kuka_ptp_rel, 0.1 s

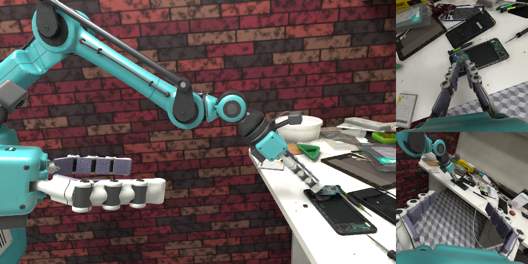R joints 22 19 160 68 52 95, 550 -188 198, 84 45 -29, 50 -85 14, 116. L joints -9 61 125 1 46 -2, 874 45 44, 68 -12 -72, -18 -98 0, 18. Torso joints 59. Camera 624 -467 332, -1 96 -28, 100 -1 -7

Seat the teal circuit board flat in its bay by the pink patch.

L: PTP_REL {A1 -0.31, A2 0.00, A3 0.17, A4 -1.64, A5 0.05, A6 2.28}
L: GRIP(14.7)
